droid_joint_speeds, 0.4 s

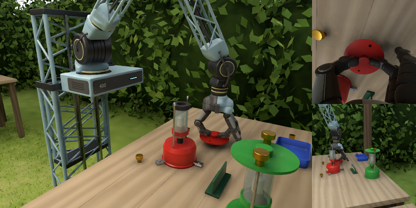R joints 11 43 27 116 -38 30 27, 625 107 34, -1 0 -100, 96 29 -1, 24, tips 0 -25 158, 30 95 176, 0 22 160, -30 103 173. Torso joints 569. Camera 876 -686 426, -53 79 -31, 83 56 0

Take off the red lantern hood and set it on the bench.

[-0.07, 0.10, -0.09, -0.02, -0.06, -0.09, 0.05, 0.94, 0.000, -0.037, 0.019, 0.000, 0.000, 0.000, 0.000, 0.056, 0.037, 0.000, -0.010, 0.008, 0.000]
